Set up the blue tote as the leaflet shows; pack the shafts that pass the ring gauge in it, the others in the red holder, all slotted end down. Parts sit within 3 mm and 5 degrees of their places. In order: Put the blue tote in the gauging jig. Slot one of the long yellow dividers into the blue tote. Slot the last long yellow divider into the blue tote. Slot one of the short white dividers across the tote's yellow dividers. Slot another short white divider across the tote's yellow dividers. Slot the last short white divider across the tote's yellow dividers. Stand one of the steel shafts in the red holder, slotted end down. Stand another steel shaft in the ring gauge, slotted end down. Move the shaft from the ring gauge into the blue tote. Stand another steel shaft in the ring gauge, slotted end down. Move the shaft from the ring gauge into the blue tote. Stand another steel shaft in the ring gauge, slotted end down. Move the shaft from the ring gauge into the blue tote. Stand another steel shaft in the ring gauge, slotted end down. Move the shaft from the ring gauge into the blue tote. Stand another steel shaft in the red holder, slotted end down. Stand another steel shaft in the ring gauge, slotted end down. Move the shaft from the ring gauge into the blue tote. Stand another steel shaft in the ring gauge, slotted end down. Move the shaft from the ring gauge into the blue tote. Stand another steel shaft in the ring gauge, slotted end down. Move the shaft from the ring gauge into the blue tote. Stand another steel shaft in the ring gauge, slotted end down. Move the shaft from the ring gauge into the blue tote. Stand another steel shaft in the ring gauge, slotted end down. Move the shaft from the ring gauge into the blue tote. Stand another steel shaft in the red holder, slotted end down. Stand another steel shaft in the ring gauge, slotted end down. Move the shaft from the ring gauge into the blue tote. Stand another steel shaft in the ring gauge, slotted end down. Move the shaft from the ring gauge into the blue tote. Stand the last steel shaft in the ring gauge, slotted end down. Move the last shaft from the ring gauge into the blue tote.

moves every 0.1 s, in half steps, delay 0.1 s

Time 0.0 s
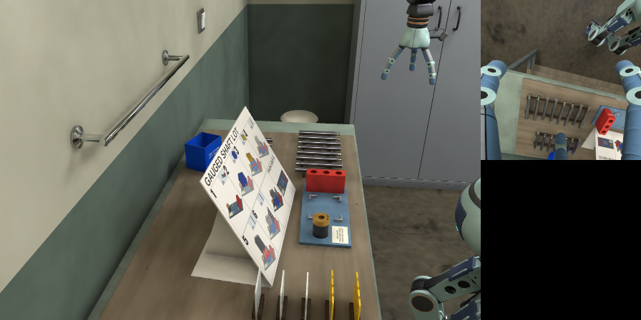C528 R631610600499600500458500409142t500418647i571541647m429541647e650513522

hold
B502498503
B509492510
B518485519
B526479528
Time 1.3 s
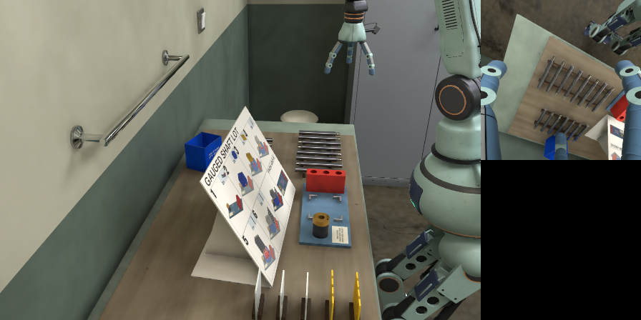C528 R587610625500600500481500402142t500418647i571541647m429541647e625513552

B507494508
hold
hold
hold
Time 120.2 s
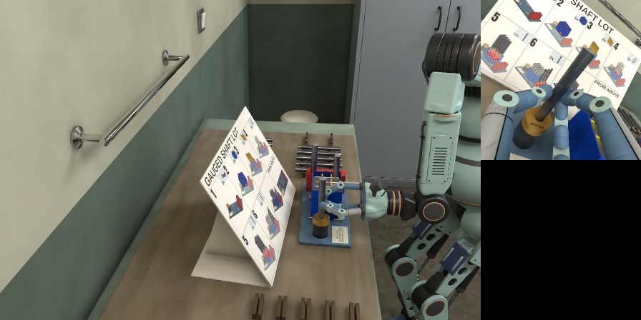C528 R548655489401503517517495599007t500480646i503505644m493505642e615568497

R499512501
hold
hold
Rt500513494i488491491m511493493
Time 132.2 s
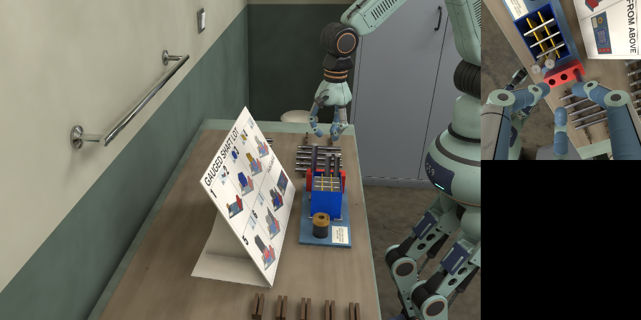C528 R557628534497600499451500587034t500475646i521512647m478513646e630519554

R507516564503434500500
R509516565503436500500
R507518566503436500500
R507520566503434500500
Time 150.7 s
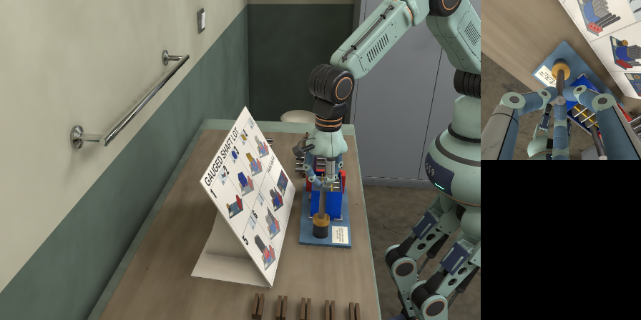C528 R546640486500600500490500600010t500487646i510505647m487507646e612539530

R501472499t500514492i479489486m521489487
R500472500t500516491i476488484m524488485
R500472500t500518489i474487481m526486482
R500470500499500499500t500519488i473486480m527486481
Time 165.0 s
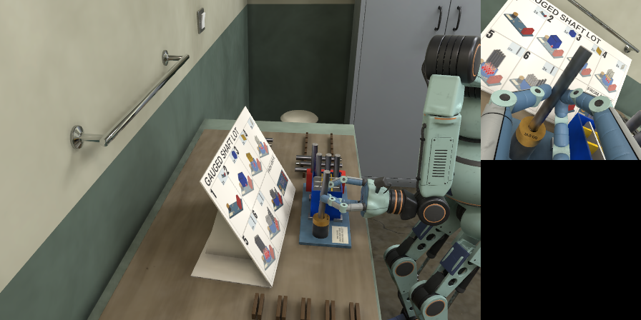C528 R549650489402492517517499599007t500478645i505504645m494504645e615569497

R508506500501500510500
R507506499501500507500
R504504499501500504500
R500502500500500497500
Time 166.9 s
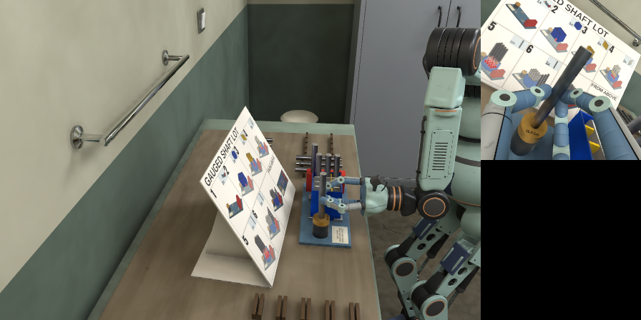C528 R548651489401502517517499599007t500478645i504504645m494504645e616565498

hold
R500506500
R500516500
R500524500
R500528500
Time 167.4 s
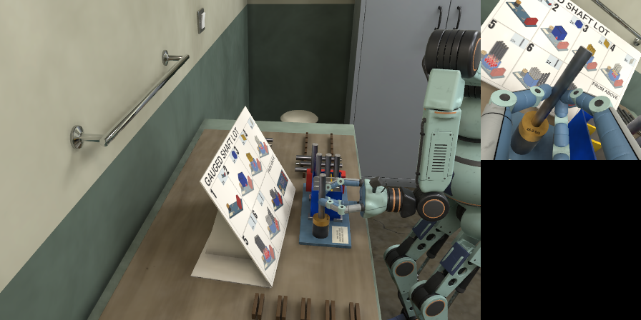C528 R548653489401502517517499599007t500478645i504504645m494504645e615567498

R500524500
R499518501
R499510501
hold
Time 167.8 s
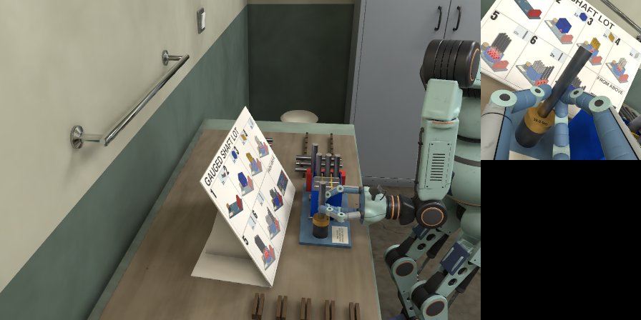C528 R548658489401502517517499599007t500478645i504504645m494504645e614571496

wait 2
Rt500512495i486491490m514492491
R500498500t500501500i499500500m501500500
Rt500498500i502501500m498501500
R497498500t500496500i503502500m497502500
R497498500t500490500i514507500m486507500
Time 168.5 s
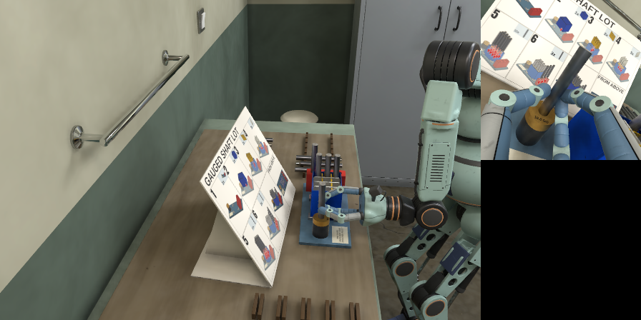C528 R548658489401502517517499599011t500476646i506506646m493505646e614572496

R500494500499500499500t500488500i516508501m485508501
R503478500497496494500t500493500i515507501m487507501
R506464500493492487500t500501500m493504501
R507464499483484472500t500507500m496502500
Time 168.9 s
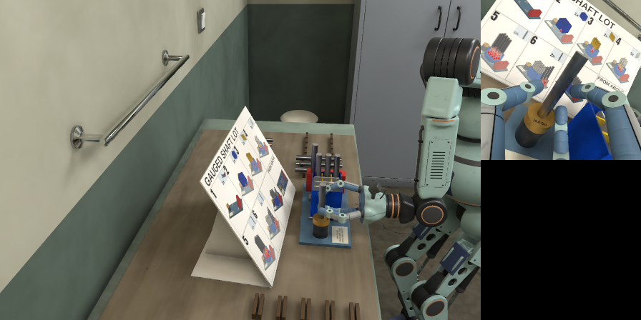C528 R548656489401504516516499599039t500465646i520513646m479512646e615568497

R508472500474480458500
R508478500472478449500m499500500
R506482500470480448500
R501484501470482448500
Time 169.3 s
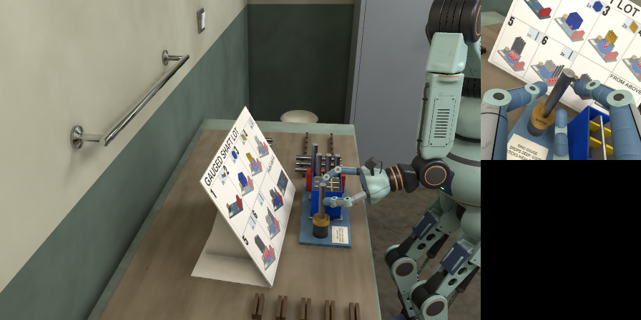C528 R550650488405532499504513599040t500472646i524514647m476514646e619546510

R496482501472482446500
R492480503477482446500
R489480503481484448500
R486480500489484449500
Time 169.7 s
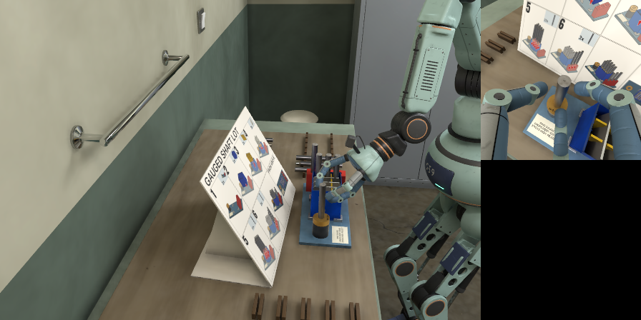C528 R550647488425563478500533595039t500472646i524514647m476514646e623530530

R483480500496482451500
R482480501504482453500
R483480500511482455500
R487480496520480458500
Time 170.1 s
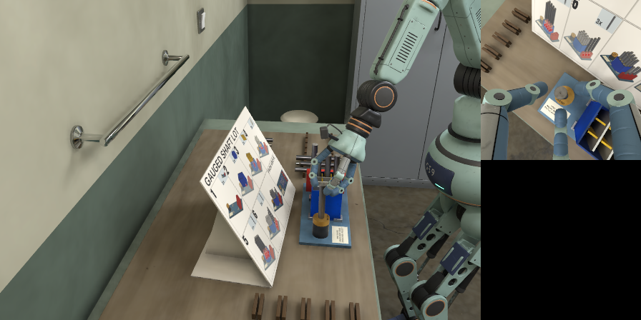C528 R548644488455584468501536593039t500472646i524514647m476514646e623526540

R490482493527480459500
R491486492535482462500
R493490493538484467500
R496498493534488477500
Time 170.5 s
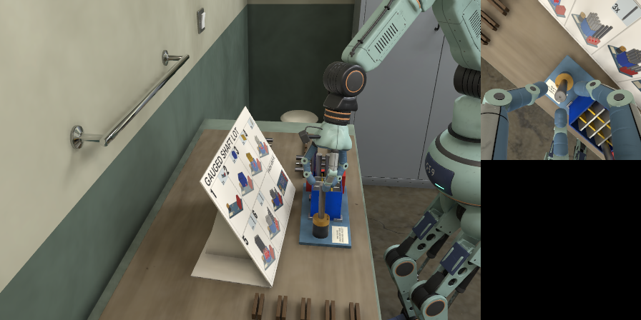C528 R546640487487597482496518598039t500472646i524514647m476514646e617531537

R499504496524492484500
R500504497513496493500
hold
hold
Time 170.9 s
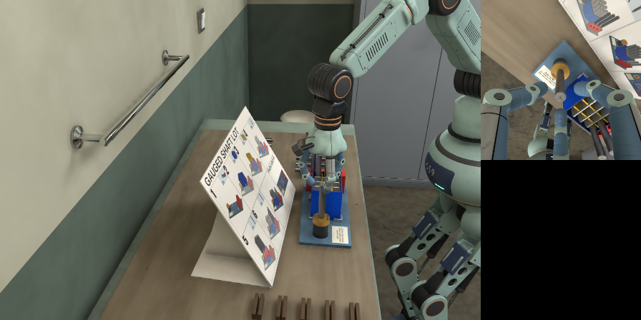C528 R546640487500600500490500600039t500472646i524514647m476514646e612539530

hold
hold
R500504497t500504500i496497500m504498500
R500508497
Ri496497500m504498500
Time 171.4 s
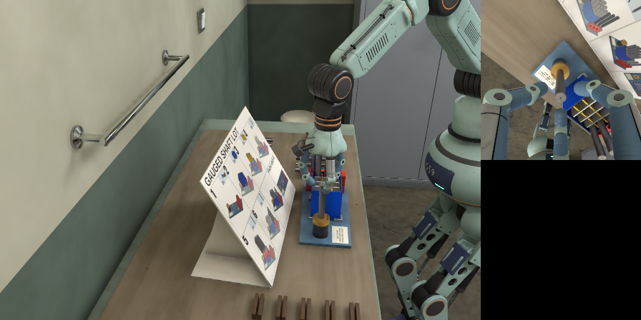C528 R546640487500600500490500600038t500473646i523514647m476514646e612539530

Rt500504500i496497500m504498500
Ri496498500m504498500
Rt500504500i496498500m504498500
Rt500504500i495498500m504498500
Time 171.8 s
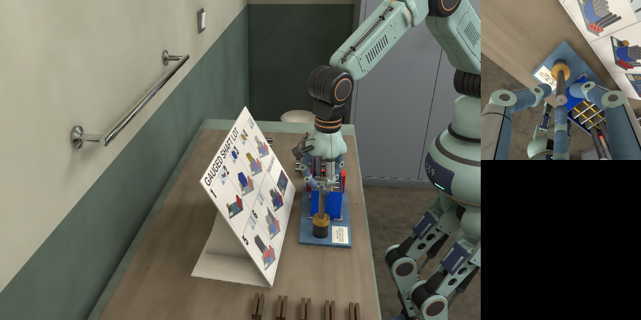C528 R546641487500600500490500600027t500478646i518510647m481511646e611539530

Ri496498500m504497500
Rt500504501i495497500m504497500
Rt500504501i495497500m504497500
Rt500504500i498498500m504498500
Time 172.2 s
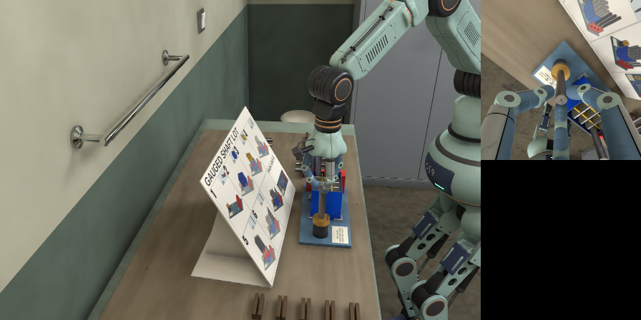C528 R546641487500600500490500600017t500482646i514508647m486508647e611539530

Rt500506500i500500499m501500500
Rt500502499i497498499m502499499
Rt500509496i486493493m512493494
Rt500515491i477487486m522487486
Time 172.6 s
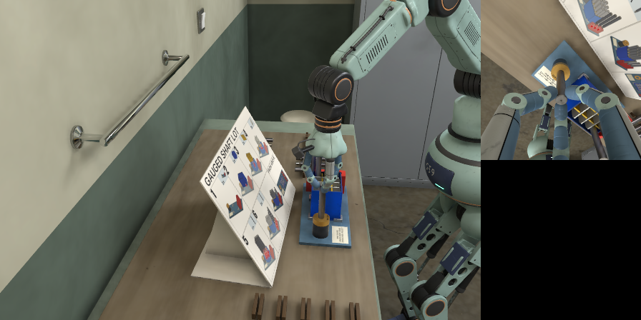C528 R546641487500600500490500600013t500486647i513507647m487508647e611539530

Rt500521488i472484480m527484480
R501500499t500520488i473485480m526485480
R503498497
R501494499m526486481
R500490500
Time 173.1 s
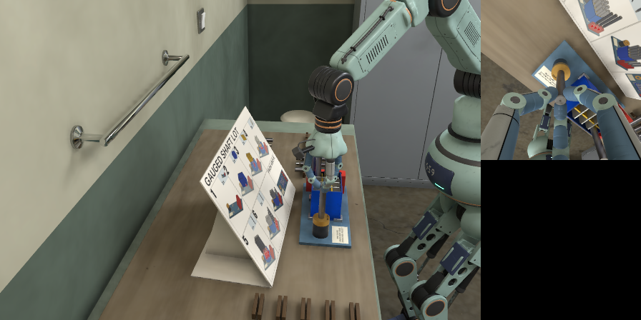C528 R547641486500600500490500600009t500487646i511506646m488506646e611539530

R500482500
R501476501
R501472501
R500472500
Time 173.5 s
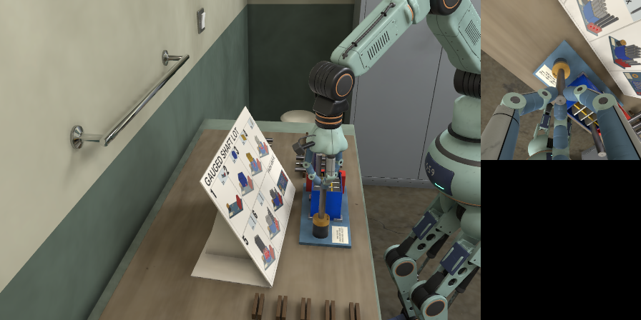C528 R547638486500600500490500600009t500487646i511506646m488506646e612538530

R501472499
R501470499
R500456500
R500442503
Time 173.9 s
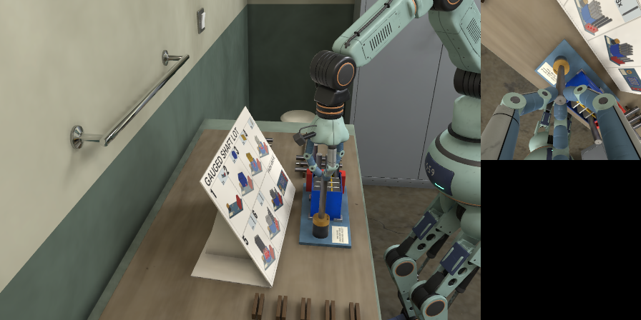C528 R547632486499600500490500600009t500487646i511506646m488506646e614536531

R509434517
R518434538
R533448569
R545464593501500499500
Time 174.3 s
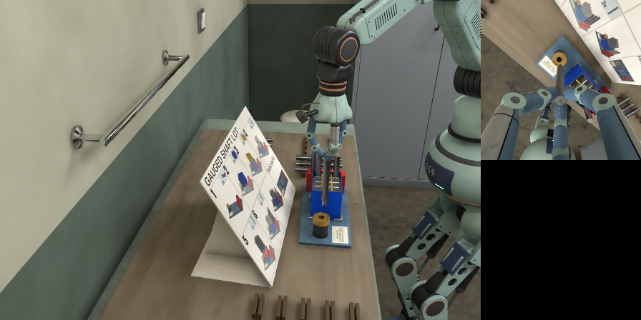C528 R549619490499600500490500600009t500487646i511506646m488506646e619530536

R548472599
R544476595
R531494568
R518512541i474487481
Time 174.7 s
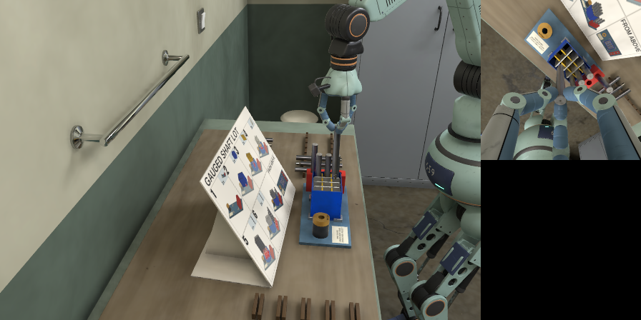C528 R558612511499600499490500600009t500487646i511506646m488506646e631519548

R506520517
R500518506
R500510500
hold
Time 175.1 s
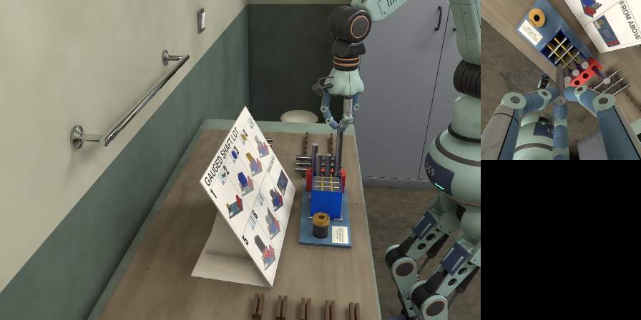C528 R560615516500600500490500600009t500487646i511506646m488506646e633518550

hold
hold
R503510500500500503500
R504526501499500504500
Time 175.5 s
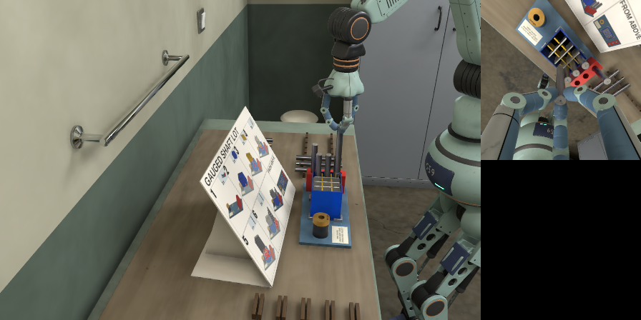C528 R560616516500600500490500600009t500487646i511506646m488506646e633518550

R504554501499500504500
R501580501
R500590500
R500582500
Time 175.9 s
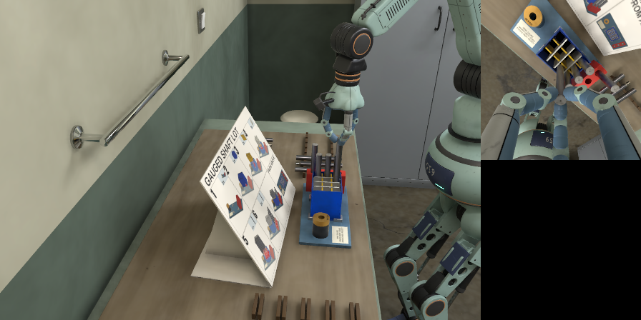C528 R561627516497600500490500600009t500487646i511506646m488506646e630520549

R501554501
R501526501
R501508501
Ri473487481m527486481
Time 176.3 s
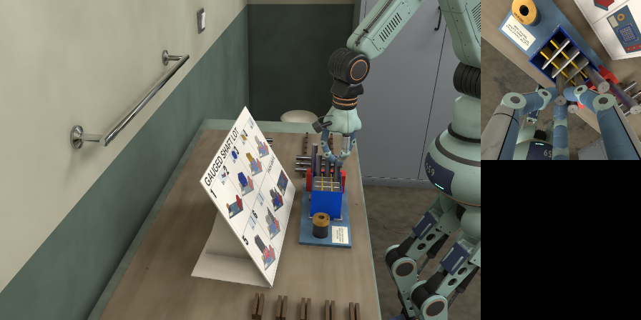C528 R561640516497600500490500600009t500487646i511506646m488506646e624523546

R500502500
hold
Rt500501497i491496494m506497497
Rt500492499i506503500m501500500
Rt500493498
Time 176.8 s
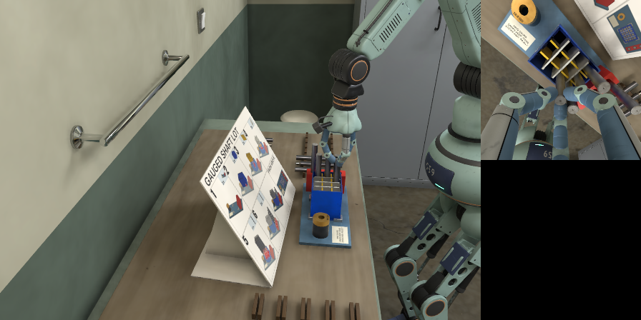C528 R561640516497600500490500600011t500486646i511506646m488506647e624523546

Rt500492498i505504499m501500500
Rt500497500i504504500
Rt500501502i501501501
Rt500503502i500500501
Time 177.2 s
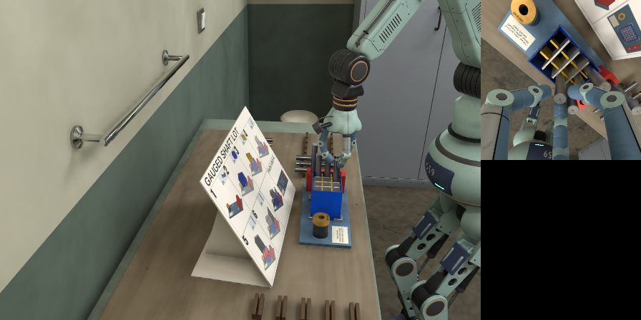C528 R561640516497600500490500600020t500478644i517510646m488506646e624524546

Ri498499501
Rt500502501
Ri499499500
Rt500501500
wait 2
R500478500t500493501i506503500m490506500
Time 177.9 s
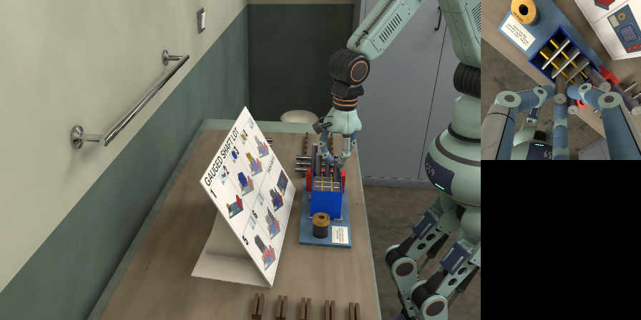C528 R561640516497600500490500600017t500482646i515509647m488506647e624523546

R500454503
R500444514500502500500
R499450530500504500500t500498500
R497474559499506499500
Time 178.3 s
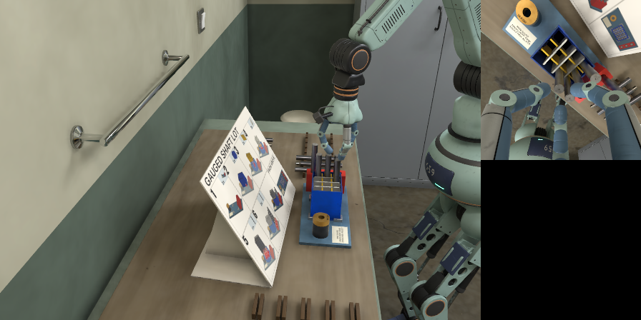C528 R561632518497600500491500600031t500476647i520512647m480511646e628521548

R497502588500510497500
R496524603501512499500
R495536607501512499500
R495544607501512499500
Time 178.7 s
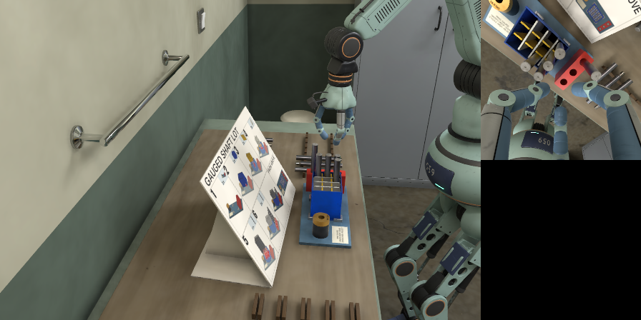C528 R560631535498600499498501600033t500475647i521512647m478512647e630519554

R495548607501512499500
R495548607501510499500
R496548606501510499500
R497550605501510499500
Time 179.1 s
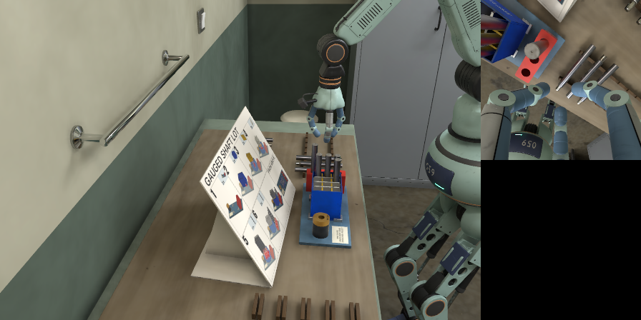C528 R559641558499600499506501600033t500475647i521512647m478512647e625521561

R499556600503510500500
R500564588503510500500
R502572572503508500500
R500566542
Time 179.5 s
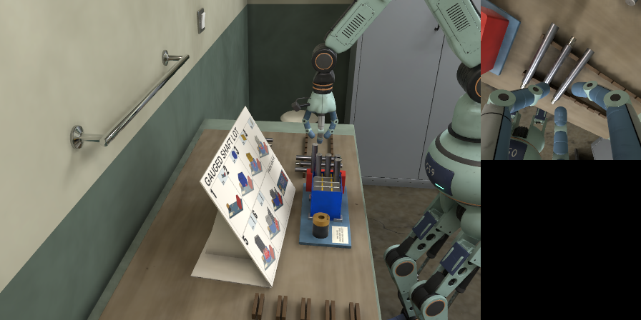C528 R559654580500600499514501599033t500475647i521512647m478512647e616527569

R500552514
R500528500
R501510499500500500500
R500500500
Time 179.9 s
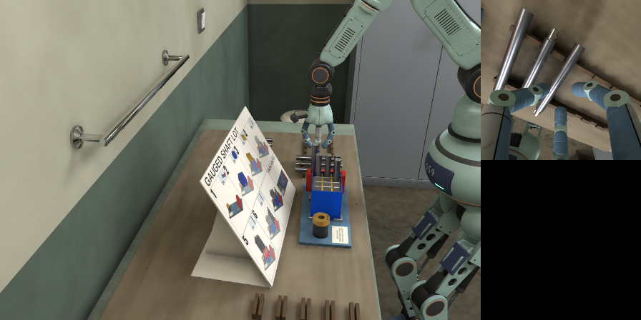C528 R559665586500600500516500599033t500475647i521512647m478512647e609533572

hold
R500502500
R501520499
R501536499
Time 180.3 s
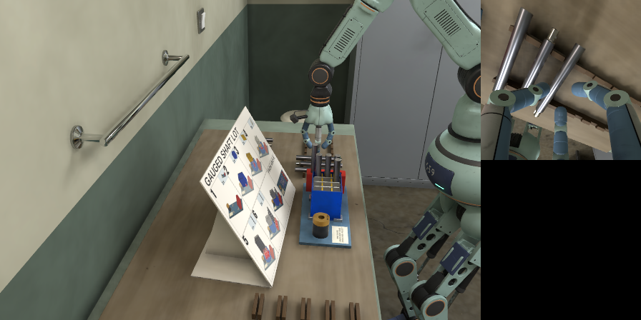C528 R559665586500600500516500599033t500475647i521512647m478512647e609533573

R500542500
R500538500
R500524500
hold
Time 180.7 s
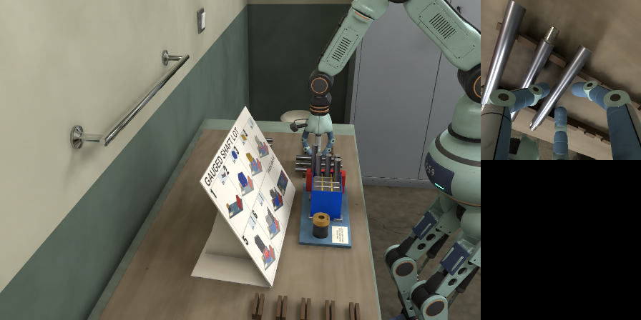C528 R559673586500600500516500599033t500475647i521512647m478512647e604537573

hold
hold
Rt500506500i495497500m504498500
R499498501
Rt500506500i495497500m504498500
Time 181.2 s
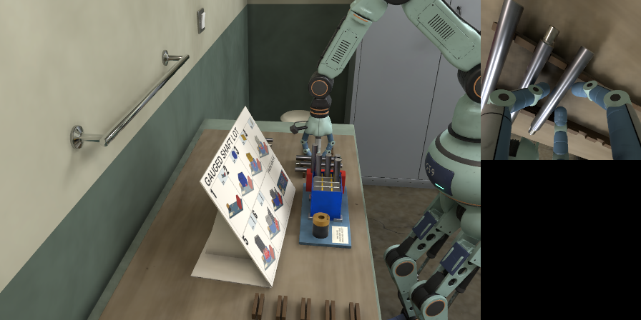C528 R559674586500600500516500599032t500476647i521512647m479512647e604538574

Rt500500499i495497500m504498500
R500500500i495497499m504498500
Ri494496499m504497500
Ri494496499m505497500
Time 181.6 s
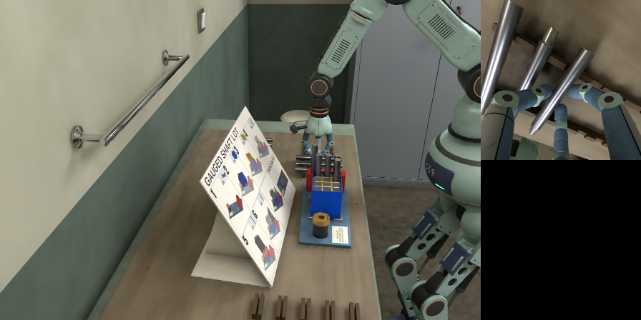C528 R559674586500600500516500599023t500478647i515509647m484510647e604538574

Rm505497500
Ri497498500m500500499
Rt500510496i490493493m510493493
Rt500519491i479487485m520487485
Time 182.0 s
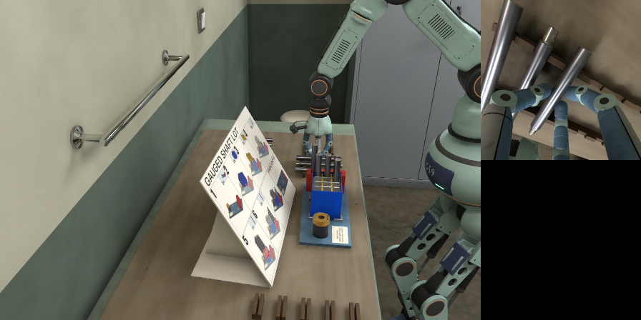C528 R559674586500600500516500599018t500477647i511508647m487508647e604538574

Rt500525486i473482477m527483479
Rt500524487i478484480m522485482
Ri479485481
Rm521486483
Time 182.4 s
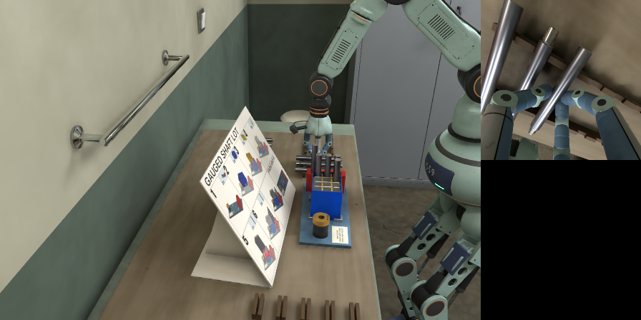C528 R559674586500600500516500599008t500479646i505505643m494505643e604538574

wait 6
R500494500
R500472500
R500444497500500503500
R499414479501500516500
R497396458501500530500
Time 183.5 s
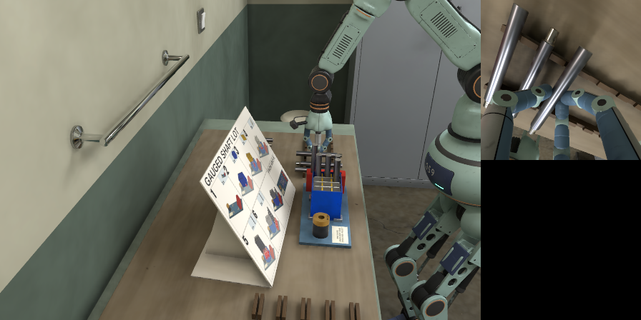C528 R558668585499600500516500599008t500479646i505505643m494505643e608534573

R496396434500498540500
R494404415499498547500
R490412405497496548500
R486418404496494547500
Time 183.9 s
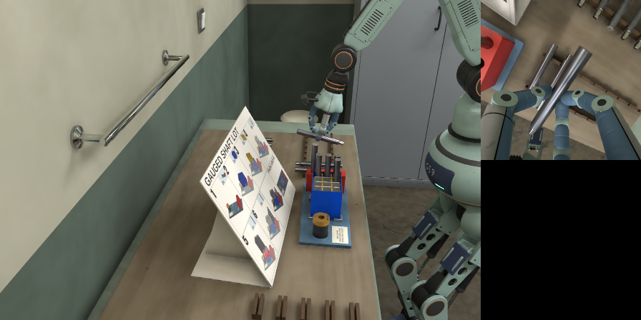C528 R557646572471596500514504599008t500479646i505505643m494505643e629519565

R484422400493494547500
R483426395492492545500
R480430387492492545500
R479438383490494544500
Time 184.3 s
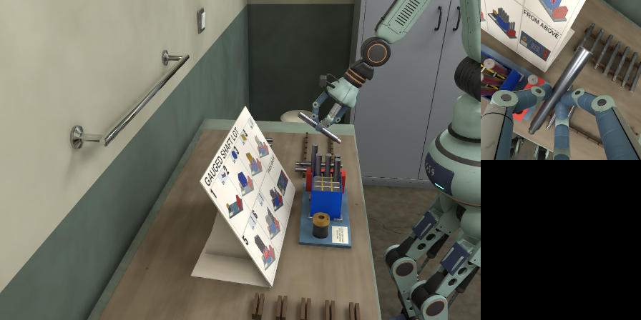C528 R553629551440580495507512599008t500479646i505505643m494505643e646512560

R481454377490498544500i479485482
R483470373492500545500
R488496373499504544500
R493520377506508545500
